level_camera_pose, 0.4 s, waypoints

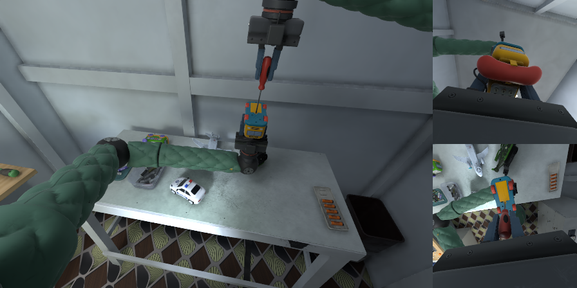R 124 151 467, -4 100 3, 99 4 -14, 22. L 123 299 488, 0 -100 -1, -99 -1 16, 57. Base. Head 9 39. Camera 689, 0 64 77, 100 0 0
R531538367496600503599504486022 L531575372500400499401499516057 B500500500 E500500

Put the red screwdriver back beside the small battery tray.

R531539366497600503557504418000 L530574372500400499401500516047
